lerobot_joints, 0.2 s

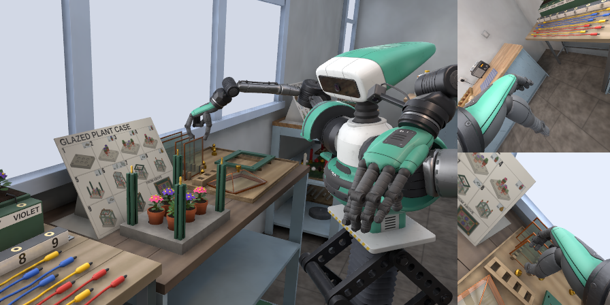R joints 51 111 -35 112 84 -60 39, 450 -503 189, 4 -2 -100, 92 -40 4, 36, tips 14 21 125, 24 72 126, 6 73 126, -10 40 66, -22 39 60. L joints 80 129 -38 123 104 -81 29, 299 484 302, 0 1 -100, -91 -42 0, 96, tips 15 12 123, 21 -106 124, 4 -106 125, -13 -107 122, -28 -104 102. Torso joints 220. Base. Camera 648 1028 550, -20 -94 -26, -98 19 5
{"right_j1.pos": 50.8, "right_j2.pos": 110.6, "right_j3.pos": -34.9, "right_j4.pos": 112.4, "right_j5.pos": 83.8, "right_j6.pos": -59.9, "right_j7.pos": 39.1, "right_grip.pos": 38, "right_thumb_x.pos": 14.4, "right_thumb_y.pos": 21.0, "right_thumb_z.pos": 124.8, "right_index_x.pos": 23.8, "right_index_y.pos": 72.1, "right_index_z.pos": 125.7, "right_middle_x.pos": 5.9, "right_middle_y.pos": 72.5, "right_middle_z.pos": 125.8, "right_ring_x.pos": -10.1, "right_ring_y.pos": 40.2, "right_ring_z.pos": 66.1, "right_little_x.pos": -21.7, "right_little_y.pos": 38.7, "right_little_z.pos": 59.5, "left_j1.pos": 79.9, "left_j2.pos": 128.9, "left_j3.pos": -37.6, "left_j4.pos": 122.7, "left_j5.pos": 103.8, "left_j6.pos": -80.6, "left_j7.pos": 28.6, "left_grip.pos": 100, "left_thumb_x.pos": 15.1, "left_thumb_y.pos": 12.0, "left_thumb_z.pos": 123.1, "left_index_x.pos": 21.1, "left_index_y.pos": -105.7, "left_index_z.pos": 124.2, "left_middle_x.pos": 4.0, "left_middle_y.pos": -106.2, "left_middle_z.pos": 125.3, "left_ring_x.pos": -12.5, "left_ring_y.pos": -106.9, "left_ring_z.pos": 121.5, "left_little_x.pos": -28.1, "left_little_y.pos": -104.4, "left_little_z.pos": 102.2, "t1.pos": 220.4, "forward.pos": 0.0, "left.pos": 0.0, "turn_left.pos": 0.0}

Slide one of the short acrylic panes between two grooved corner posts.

{"right_j1.pos": 48.2, "right_j2.pos": 109.2, "right_j3.pos": -34.2, "right_j4.pos": 107.0, "right_j5.pos": 79.7, "right_j6.pos": -61.8, "right_j7.pos": 44.3, "right_grip.pos": 38, "right_thumb_x.pos": 14.6, "right_thumb_y.pos": 21.4, "right_thumb_z.pos": 124.8, "right_index_x.pos": 23.8, "right_index_y.pos": 72.1, "right_index_z.pos": 125.7, "right_middle_x.pos": 5.9, "right_middle_y.pos": 72.6, "right_middle_z.pos": 125.8, "right_ring_x.pos": -10.1, "right_ring_y.pos": 40.3, "right_ring_z.pos": 65.4, "right_little_x.pos": -21.4, "right_little_y.pos": 38.6, "right_little_z.pos": 59.6, "left_j1.pos": 79.8, "left_j2.pos": 128.8, "left_j3.pos": -37.5, "left_j4.pos": 122.7, "left_j5.pos": 103.8, "left_j6.pos": -80.6, "left_j7.pos": 28.6, "left_grip.pos": 100, "left_thumb_x.pos": 15.1, "left_thumb_y.pos": 12.0, "left_thumb_z.pos": 123.1, "left_index_x.pos": 21.1, "left_index_y.pos": -105.7, "left_index_z.pos": 124.2, "left_middle_x.pos": 4.0, "left_middle_y.pos": -106.2, "left_middle_z.pos": 125.3, "left_ring_x.pos": -12.5, "left_ring_y.pos": -106.9, "left_ring_z.pos": 121.5, "left_little_x.pos": -28.1, "left_little_y.pos": -104.4, "left_little_z.pos": 102.2, "t1.pos": 220.3, "forward.pos": 0.0, "left.pos": 0.1, "turn_left.pos": 0.0}
